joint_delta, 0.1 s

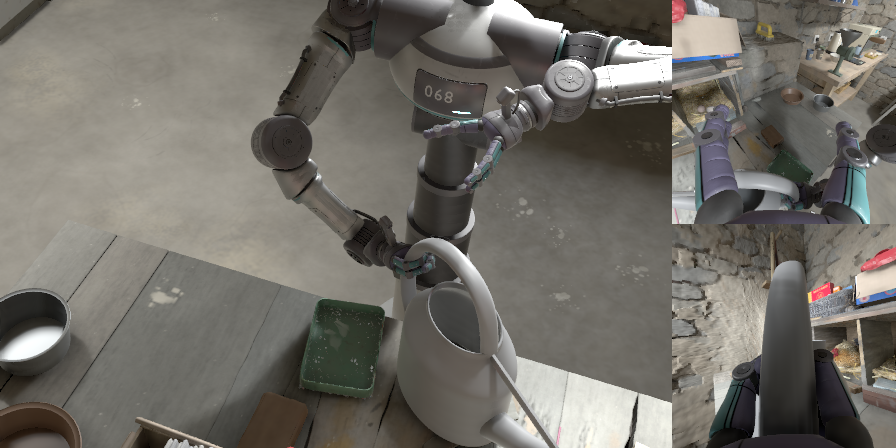R joints 62 18 55 87 88 -77 -117, 328 44 965, 50 71 49, 82 -58 0, 0, tips 0 4 89, 8 -11 68, -8 -13 65. L joints 142 54 59 133 53 26 -15, 348 54 1208, 69 -66 -29, -69 -73 3, 83, tips 0 50 96, 8 -49 97, -8 -49 97. Torso joints 377. Camera 1105 168 1889, -64 -22 -73, -35 94 2

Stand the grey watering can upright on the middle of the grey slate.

R478470504438487484525500t500502500i500497491m500497499 L500500501501499501501500
